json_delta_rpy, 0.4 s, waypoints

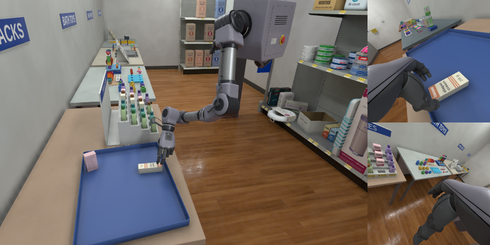R 433 -248 468, 0 0 -100, 100 0 0, 96, tips 15 -12 123, 26 105 124, 5 106 125, -16 106 122, -40 102 103. L 169 518 75, 15 21 -97, 80 -60 0, 59, tips 15 -9 124, 24 -84 125, 5 -83 125, -11 -40 66, -27 -37 60. Base. Camera -573 1117 742, 62 -64 -44, -71 -71 3

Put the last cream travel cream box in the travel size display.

{"right": {"position": {"x": 0.0, "y": 0.0, "z": -0.1}}, "left": {"position": {"x": -0.4, "y": 5.3, "z": -25.5}, "rotation": {"roll": 0.2, "pitch": -0.1, "yaw": 2.4}, "thumb": {"thumb_x": 0.1, "thumb_y": -0.3, "thumb_z": 0.0}, "index": {"index_x": 0.1, "index_y": 0.5, "index_z": 0.0}, "middle": {"middle_x": 0.0, "middle_y": 0.9, "middle_z": 0.0}, "ring": {"ring_x": -0.2, "ring_y": -0.1, "ring_z": -0.5}, "little": {"little_x": -0.3, "little_y": 0.1, "little_z": -0.6}}, "base": {"forward": -0.1, "left": 0.0, "turn_left": 0.0}}
